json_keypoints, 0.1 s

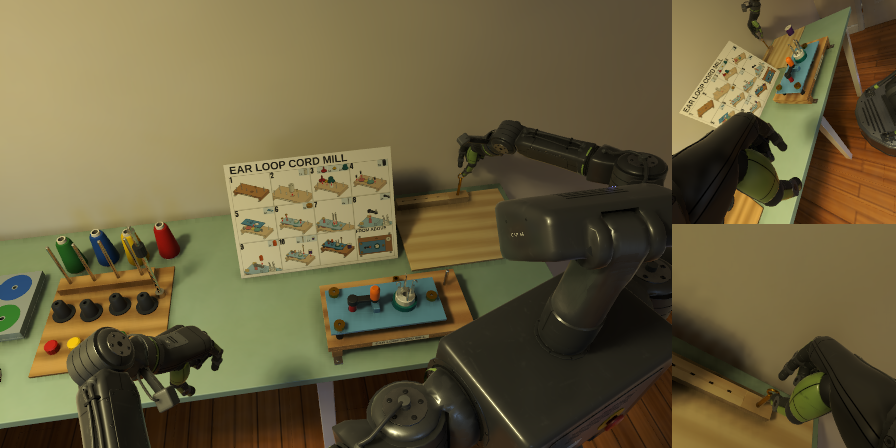R 643 -409 890, 13 12 -98, 92 -37 8, 10, tips 14 29 124, 16 65 126, 6 43 74, -9 40 66, -21 39 59. L 332 431 996, -1 -1 -100, -40 92 0, 25, tips 15 -19 125, 15 -74 125, 7 -44 74, -10 -40 66, -21 -39 60. Base. Camera -144 405 1770, 63 -32 -71, -48 -88 -3
{"right": {"points": [627.7, -423.1, 1008.6, 629.5, -403.3, 889.3, 657.3, -414.6, 891.6], "thumb": [14.5, 29.4, 124.2], "index": [15.6, 65.4, 126.0], "middle": [6.2, 43.4, 74.4], "ring": [-9.5, 39.8, 66.4], "little": [-21.4, 38.7, 59.3]}, "left": {"points": [332.7, 432.1, 1116.2, 322.5, 452.1, 996.2, 340.7, 410.7, 996.3], "thumb": [15.1, -18.9, 124.6], "index": [15.2, -74.1, 125.2], "middle": [6.6, -44.0, 74.2], "ring": [-10.0, -40.5, 65.9], "little": [-21.1, -39.2, 59.8]}, "base": [0.0, 0.0, 0.000]}

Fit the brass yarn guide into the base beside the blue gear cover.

{"right": {"points": [627.0, -423.0, 989.3, 628.5, -402.3, 870.2, 656.5, -413.0, 872.5], "thumb": [14.4, 29.4, 124.2], "index": [15.4, 65.5, 126.0], "ring": [-9.6, 39.9, 66.2], "little": [-21.0, 39.5, 58.8]}, "left": {"points": [332.8, 432.3, 1116.2, 322.7, 451.9, 996.1, 340.6, 411.0, 996.2], "thumb": [15.4, -19.3, 124.2], "middle": [6.6, -44.0, 74.3], "ring": [-10.1, -40.4, 65.1], "little": [-21.6, -39.1, 59.4]}, "base": [0.0, 0.1, 0.000]}
